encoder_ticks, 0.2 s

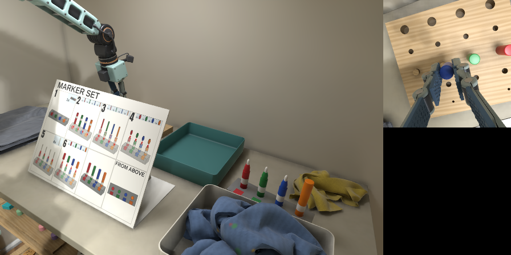R joints -37 56 -33 73 30 44 5, 683 188 125, 26 -2 -96, -7 -100 0, 20. Torso joints 394. Base. Camera -10 -490 494, 80 41 -44, 48 -87 6
1628,2684,1675,2881,2389,2553,2100,20,394,0,0,2048

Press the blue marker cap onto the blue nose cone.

1659,2636,1672,2932,2381,2551,2068,11,394,0,0,2048
